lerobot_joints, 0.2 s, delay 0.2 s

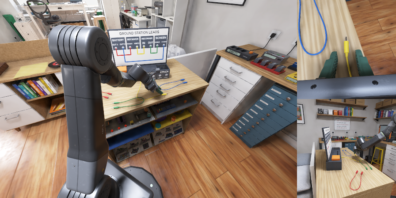R joints 71 40 88 -55 48 103, 89 -609 48, -48 -45 -75, -68 73 0, 34. Torso joints 356. Base. Head -60 45. Camera -129 -73 540, 36 -61 -71, -87 -50 0
{"j1.pos": 70.9, "j2.pos": 40.2, "j3.pos": 88.0, "j4.pos": -54.6, "j5.pos": 47.6, "j6.pos": 103.3, "grip.pos": 31, "t1.pos": 356.4, "forward.pos": 0.0, "left.pos": 0.0, "turn_left.pos": 0.0, "pan.pos": -59.9, "tilt.pos": 44.9}

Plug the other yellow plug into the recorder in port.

{"j1.pos": 73.2, "j2.pos": 43.7, "j3.pos": 86.9, "j4.pos": -56.8, "j5.pos": 45.3, "j6.pos": 105.0, "grip.pos": 31, "t1.pos": 356.5, "forward.pos": 0.1, "left.pos": 0.0, "turn_left.pos": 0.0, "pan.pos": -59.9, "tilt.pos": 44.9}
